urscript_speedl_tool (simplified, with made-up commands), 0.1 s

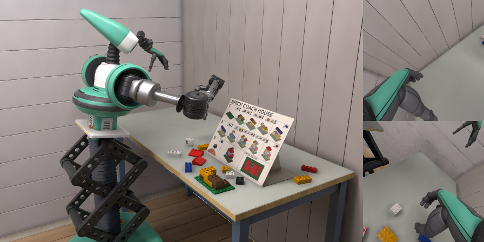R 95 509 1728, -1 100 -1, -55 1 83, 45, tips 15 17 124, 24 77 126, 7 77 125, -10 40 66, -21 39 59. L -144 314 2097, 0 100 0, -86 0 -51, 96, tips 15 12 123, 21 -106 124, 4 -106 125, -13 -107 122, -28 -104 102. Base. Camera 1426, 0 30 96, 100 1 0

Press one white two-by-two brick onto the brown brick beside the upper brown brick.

right: speedl(in_tool([-0.159, -0.003, -0.044, 0.00, -0.02, 1.02]), a=5)
right: rq_move(136)
right: set_thumb([0.000, 0.000, 0.000])
right: set_index([0.000, 0.000, 0.000])
right: set_middle([0.000, 0.000, 0.000])
right: set_ring([0.000, 0.000, 0.000])
right: set_little([0.000, 0.000, 0.000])
left: speedl(in_tool([0.000, 0.000, 0.000, 0.00, 0.00, 0.00]), a=5)
left: rq_move(0)
left: set_thumb([0.000, 0.000, 0.000])
left: set_index([0.000, 0.000, 0.000])
left: set_middle([0.000, 0.000, 0.000])
left: set_ring([0.000, 0.000, 0.000])
left: set_little([0.000, 0.000, 0.000])
set_base([0.000, 0.000, 0.00])
